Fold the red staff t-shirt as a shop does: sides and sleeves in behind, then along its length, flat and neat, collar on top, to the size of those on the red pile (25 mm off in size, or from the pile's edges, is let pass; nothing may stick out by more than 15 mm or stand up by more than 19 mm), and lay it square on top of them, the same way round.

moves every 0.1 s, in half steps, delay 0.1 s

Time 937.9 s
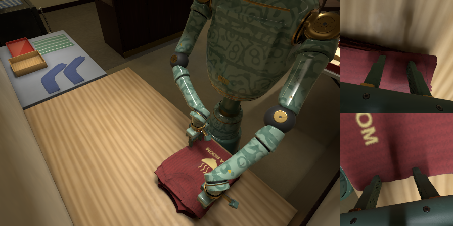C547 R537720401500600500422500437058e514636463 L542719323500600500422500437039e591622356

hold
R500502500 L500504500
R500504500
R500504500
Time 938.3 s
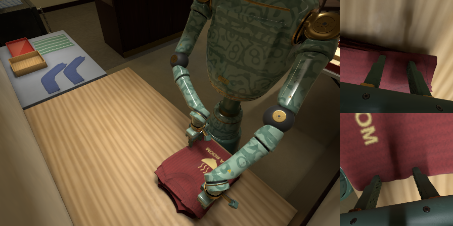C547 R537720401500600500422500437058e514636463 L542719322500600500422500437039e591622356

R500504500
L499504502
R500504500
hold
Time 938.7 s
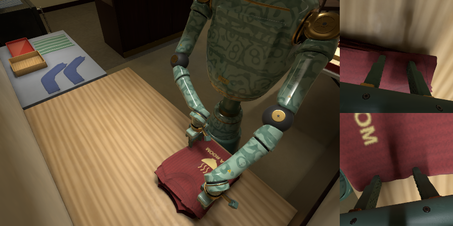C547 R537721401500600500422500437058e515636463 L542720323500600500422500437039e590622357

hold
R500504500 L500506500
hold
L501504502
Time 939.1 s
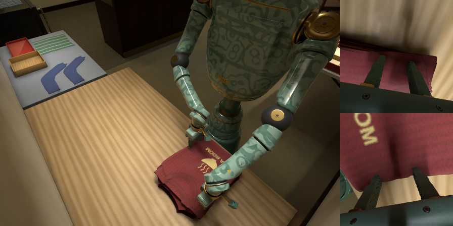C547 R537721401500600500423500437058e515636463 L542720323500600500422500437039e590622357

hold
hold
hold
R499496502 L499498502
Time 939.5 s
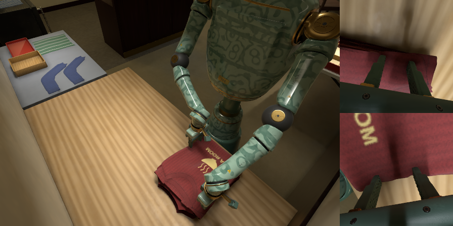C547 R537721401500600500423500437058e515636463 L542720323500600500422500437039e590622357

R500486500 L499490502
R500468500 L501478502
R499448502 L501464502
R499430502 L505458504
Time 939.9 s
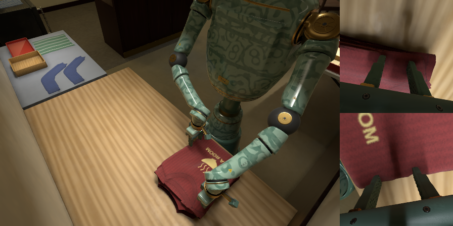C547 R537716401500600500422500437058e513636464 L542716323500600500422500437039e594621353

R497426503 L505460506
R499450502 L505474506
L501490502
hold
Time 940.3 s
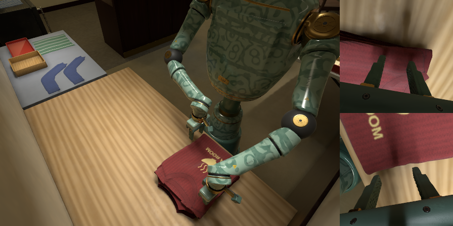C547 R537704401500600500422500437058e507633465 L543710324500600500422500437039e601617347

hold
R497464503500500500540 L504490516
R491430508500500500540 L509484534
R485416510500500500540 L513482548
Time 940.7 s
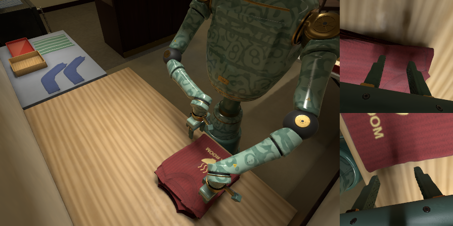C547 R537700401500600500422500437079e506632465 L543709326500600500422500437039e602617346

R482418511500500500516 L514484558
R476418512 L514488565
R471418514 L514492565
R468418518 L517496563e512496493
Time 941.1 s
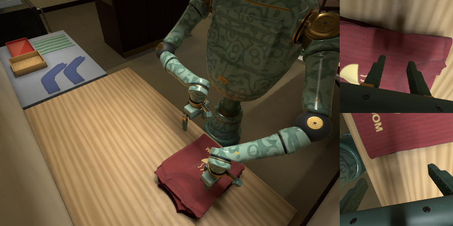C547 R532682404500600499422500437110e497625467 L546706338500600500422500437039e608615343

R463420518 L517500563
R458420521502502501500 L517506561
R454422522 L519510562
R449424525 L516514559
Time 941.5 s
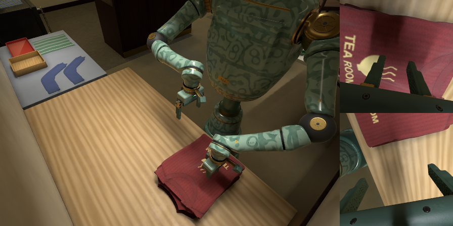C547 R524666408500600500422500437110e488615469 L549707351500600500422500437039e611615342

R445424525 L514518552
R441424529 L510524536
R440428528 L508528523
R446438526 L505532512
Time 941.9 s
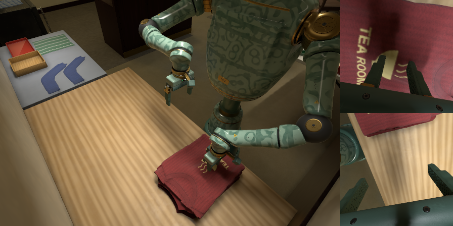C547 R512650413500600500422500438110e479603475 L552711360500600500422500437039e612619344

R454452522 L502536507
R468468516e489482522 L501528502
R481480509 L500518500
hold
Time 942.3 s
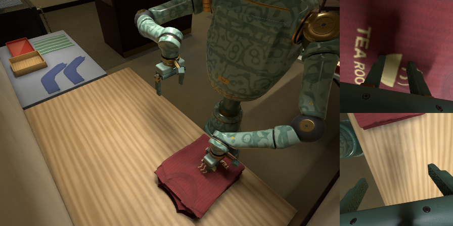C547 R503641417500600500422500438110e474595482 L552718361500600500422500437039e611622347

R498496501 L502502501
hold
hold
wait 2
L500506500
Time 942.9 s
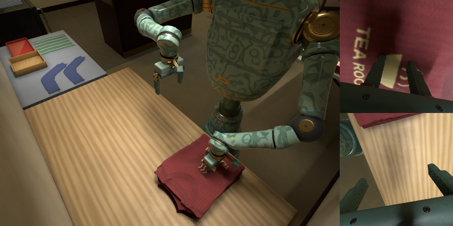C547 R503640417500600500422500438110e474594482 L552718362500600500422500437039e611623347

L500510500
hold
L502502501
hold
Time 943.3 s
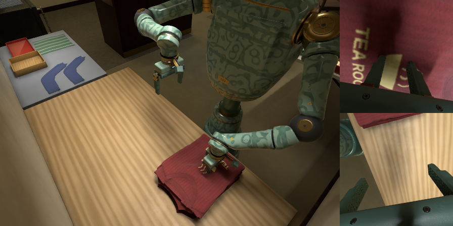C547 R503640417500600500422500438110e474594482 L552719362500600500422500437039e610623348

L500504500
hold
hold
L502504501
L502506501
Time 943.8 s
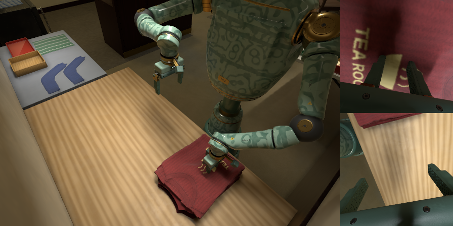C547 R503640417500600500422500438110e474594482 L552719361500600500422500437039e610623348

hold
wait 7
L500494500
L502484501
L502470501
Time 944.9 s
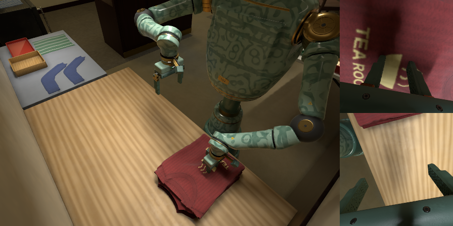C547 R503640417500600500422500438110e474594482 L552718361500600500422500437039e610623348

L504460499
L511462499
L522470496
L540480493
